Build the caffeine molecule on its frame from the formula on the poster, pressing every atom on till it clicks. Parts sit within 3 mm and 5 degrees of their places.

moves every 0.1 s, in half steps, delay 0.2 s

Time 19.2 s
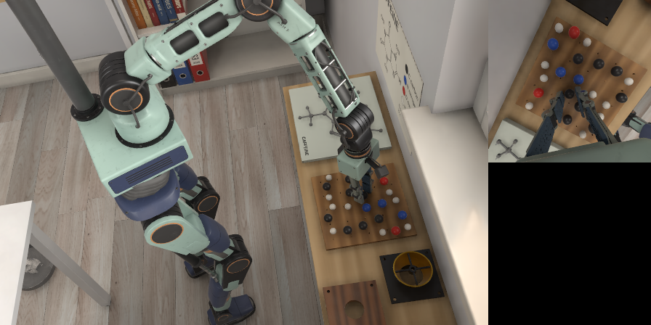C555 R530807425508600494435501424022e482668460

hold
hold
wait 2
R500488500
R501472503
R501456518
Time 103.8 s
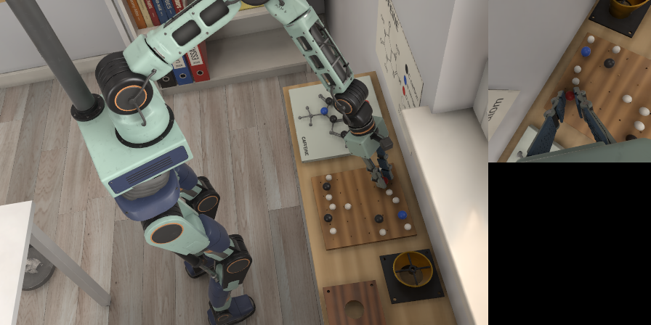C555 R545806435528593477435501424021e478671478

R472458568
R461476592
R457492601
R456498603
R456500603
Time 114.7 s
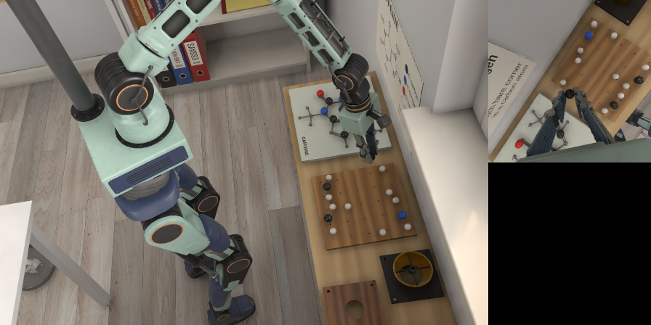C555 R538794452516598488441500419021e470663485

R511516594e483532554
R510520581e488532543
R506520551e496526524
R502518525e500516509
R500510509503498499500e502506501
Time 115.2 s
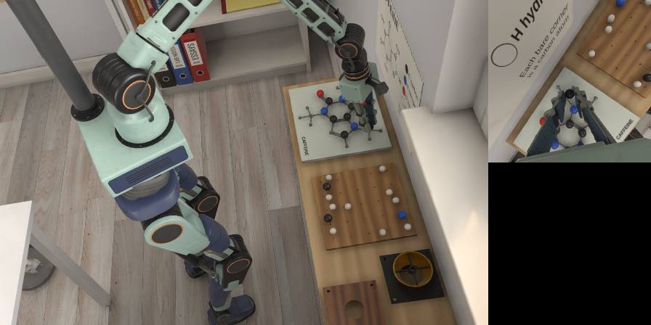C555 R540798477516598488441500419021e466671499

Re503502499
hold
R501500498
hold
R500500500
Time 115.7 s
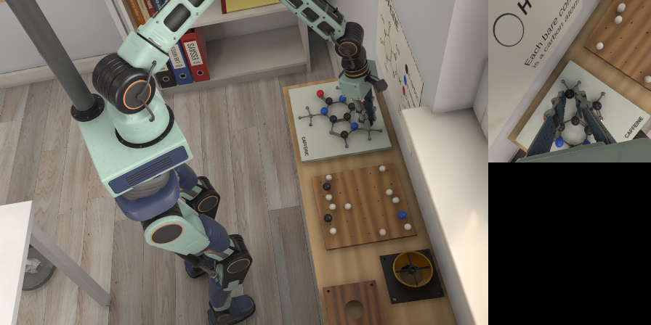C555 R540800479517598489441501419021e466672499

hold
hold
R500508500
R497516501
R497518501
R500516500
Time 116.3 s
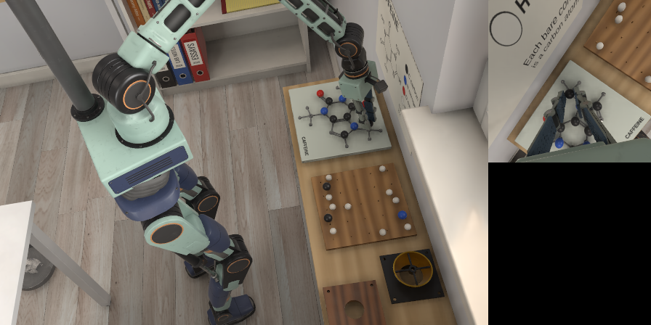C555 R540802479516598489441501419021e466673499

R498520499
R496526498
R495528498499500502500
R492536499
R492538499
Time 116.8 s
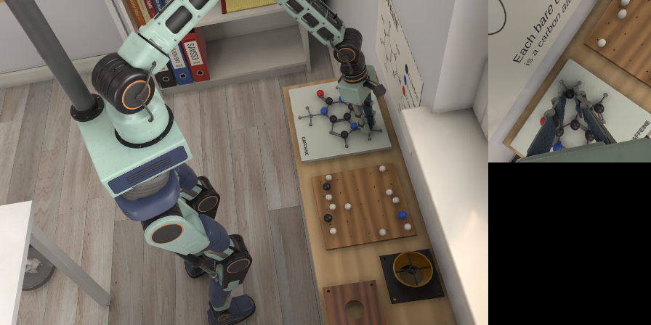C555 R540805479518598489441501419021e468675500

R492534499
R494522499
R498510499
R498508499
hold
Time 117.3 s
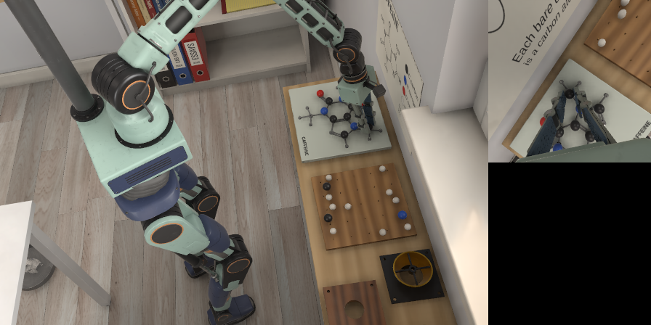C555 R540805479517598488441501419021e467675500

hold
R500502500
R500496500
R500494500
R500494500500500500500
hold
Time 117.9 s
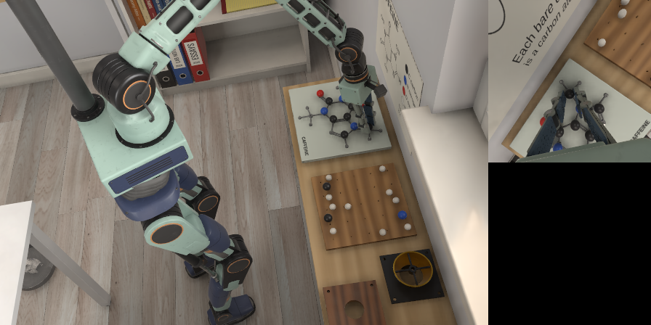C555 R540805479516598489441500419021e468675499

hold
R500494500500500500510
R500494500500500500509
hold
hold
R500496500
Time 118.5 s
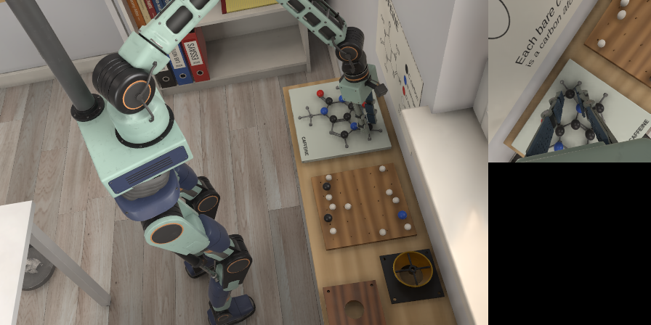C555 R540804479516598489441501419030e467675499

R500486500
R492474492500504500500
R479466473504510502500
R464468453505518504500
R450482434506524505500
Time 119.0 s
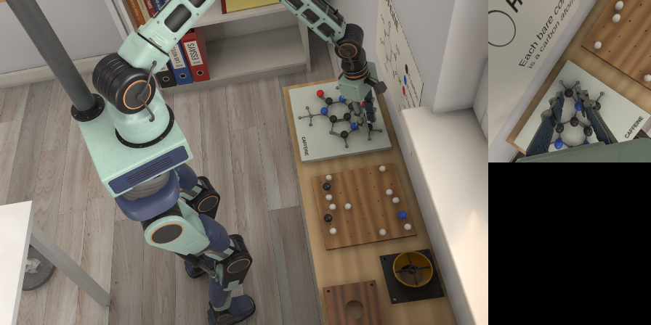C555 R539799477515598489438501421030e466670498

R443494426508528508500
R441498421509530509500
R443500422508532508500
R440500423508530508500e511478455
R440500423508530506500e513482451
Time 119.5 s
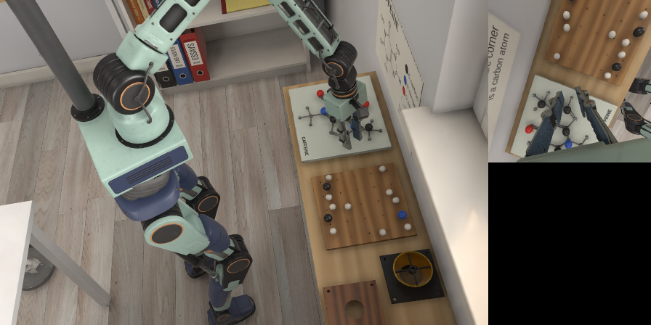C555 R524796457507600493420502440030e468660486

R443504422508530506500
R447510428508528508500
R451518439506524507500
R466520459505518504500
R482520477
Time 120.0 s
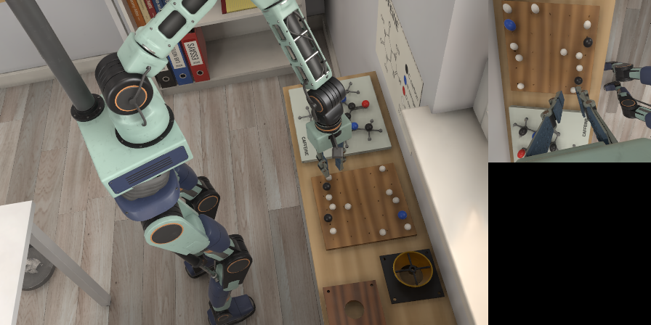C555 R509798438501600500407501463030e472656472

R493516490
R499508497499500502500
R500502500
hold
hold
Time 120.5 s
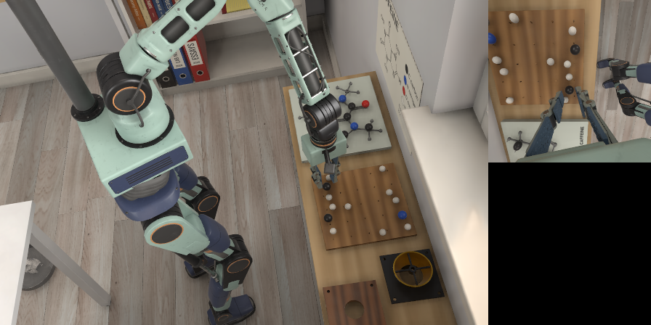C555 R507801434499600501406500467030e474658469

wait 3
R501510498
R501520498
R501524498
R500520500
R500514500
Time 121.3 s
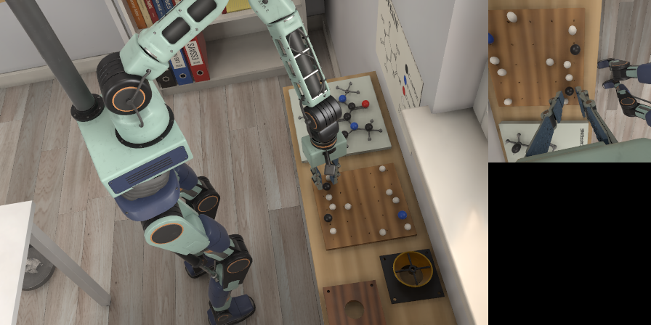C555 R507804434499600501406499467030e476661468

R500508500
R500504500
R500502500
hold
R500500500500500500470
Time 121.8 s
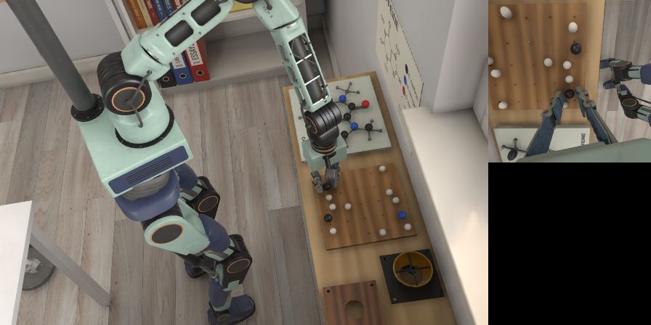C555 R507807434499600501406500467030e477662467

hold
hold
hold
hold
hold
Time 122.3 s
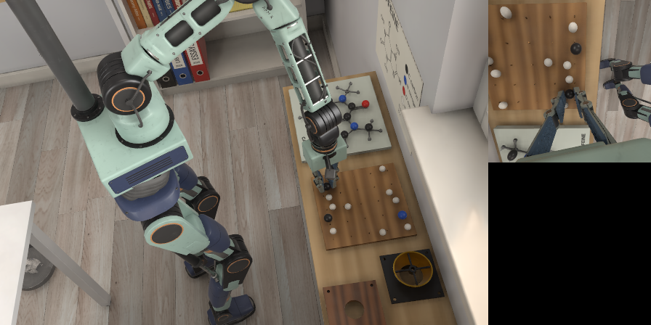C555 R507807434499600501406500467021e477662467

hold
hold
R500488500
R501474503
R505458518
R512448538
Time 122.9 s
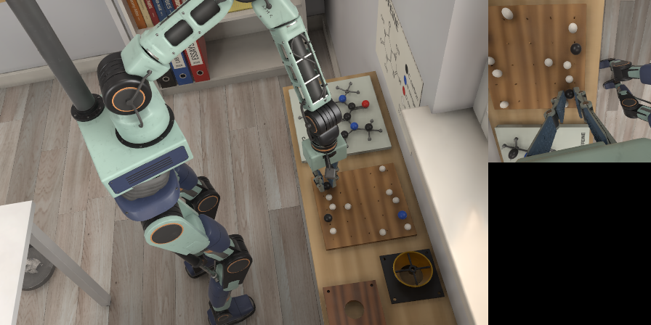C555 R507804434499600501406500467021e476660468

R520458568500498500500
R527476591
R532490604500498500500
R533498607500496500500e476520573
R532502606500496500500
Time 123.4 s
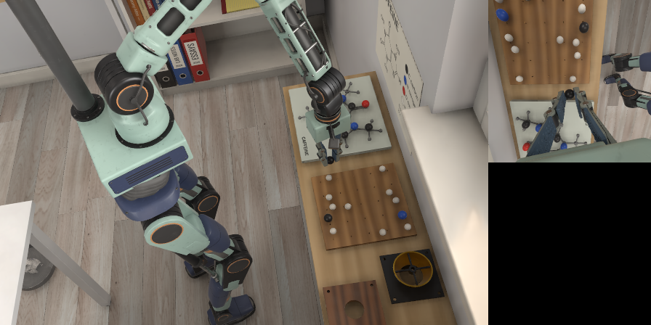C555 R512795453499600501406500466021e468656482

R531502608
R532500606501496498500
R532500604
R531500603
R532500606502496501500
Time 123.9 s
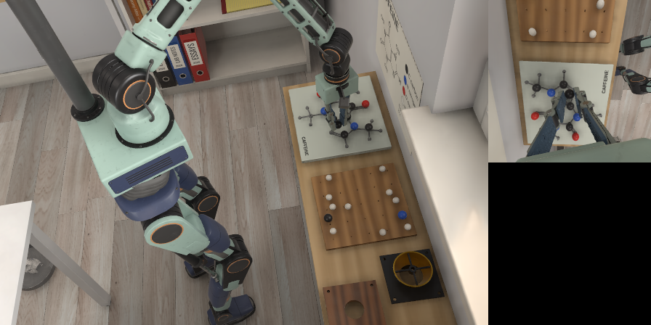C555 R521796482499600500407499463021e462664499

R532502606
R531504603501496498500
R527508593
R520514577503498499500
R515518550
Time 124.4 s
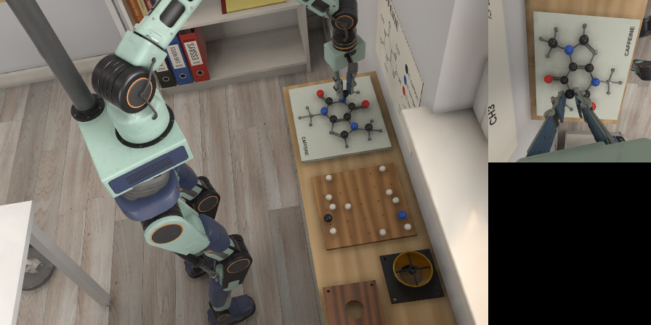C555 R529796510499600500408499460021e459674508

R509518524
R503510508
R502504501
hold
hold
